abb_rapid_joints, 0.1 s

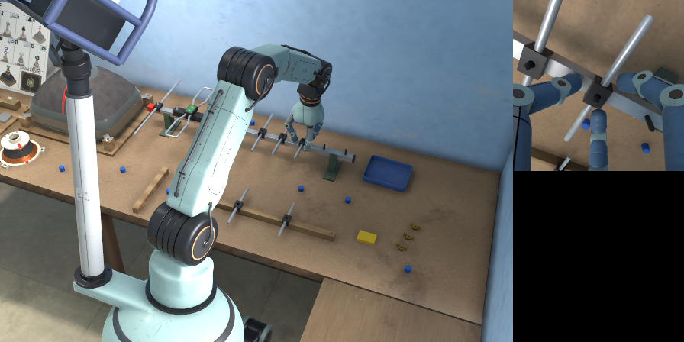R joints 12 28 83 7 57 74, 539 -94 812, 1 6 -100, 1 -100 -6, 39, tips 0 -27 146, 24 14 147, -24 14 147. Torso joints 110. Base. Camera -751 -471 1915, 68 28 -68, 38 -92 0
MoveAbsJ [11.5,27.7,83.1,7.1,57.4,74.4], vmax, fine, tool0;
g_MoveTo 39.4;
Set_thumb [0.0,-27.2,146.4];
Set_index [24.4,14.0,147.0];
Set_middle [-24.0,14.0,147.0];
Set_torso [110.3];
Set_base [0.0,0.0,0.0];

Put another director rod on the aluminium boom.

MoveAbsJ [11.6,27.2,82.8,7.0,58.2,74.4], vmax, fine, tool0;
g_MoveTo 38.3;
Set_thumb [0.0,-27.5,145.9];
Set_index [24.0,13.9,147.1];
Set_middle [-23.5,13.9,147.0];
Set_base [0.1,-0.1,0.0];
